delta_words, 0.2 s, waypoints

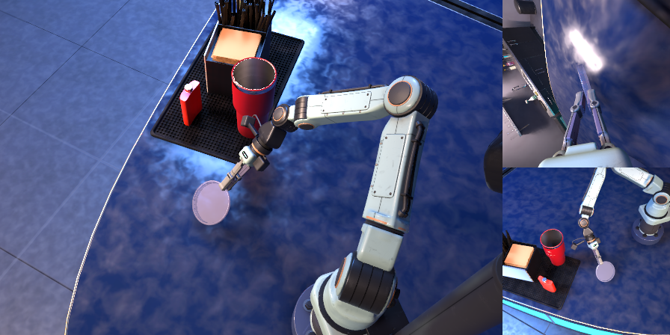R -31 891 505, -60 72 -35, 61 70 37, 5. Camera 2028, 2 85 52, 100 -2 0

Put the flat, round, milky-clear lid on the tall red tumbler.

R right 3 up 69 away 9 tipnear 5 cw 5 tipleft 10 close 4
